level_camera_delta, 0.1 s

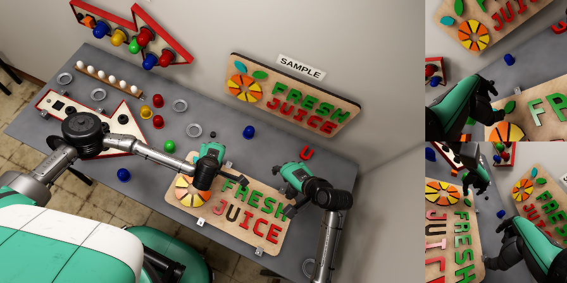R 266 815 228, 0 100 0, -42 0 91, 44, tips 15 6 125, 15 87 126, 7 43 74, -10 40 66, -21 39 60. L 68 871 312, 1 100 3, -25 3 -97, 22, tips 15 -21 124, 15 -73 126, 6 -43 74, -10 -40 66, -21 -39 59. Base. Camera 960, 6 91 41, 100 -7 0

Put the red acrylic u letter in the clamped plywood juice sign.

R504502504499504501501t500500500i500500500m500501499r500500500l500500500 L492499501500503500501t500500500i500500500m500500500r500500499l500500500 B500500500
